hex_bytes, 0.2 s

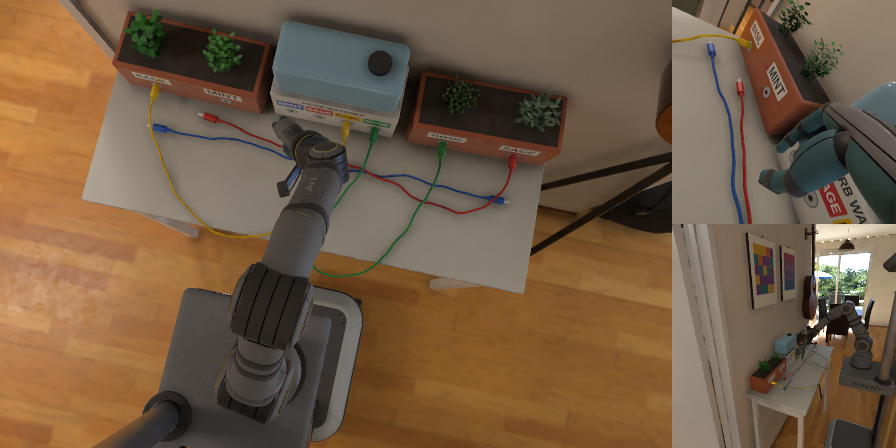R -82 1034 302, -12 99 1, -49 -7 87, 14, tips 13 21 104, 12 58 105, 5 36 62. Base. Camera 1138, 2 99 14, 100 -2 0

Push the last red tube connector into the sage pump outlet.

89D88D81879D8F6981D46800800800800800800800800800800800800
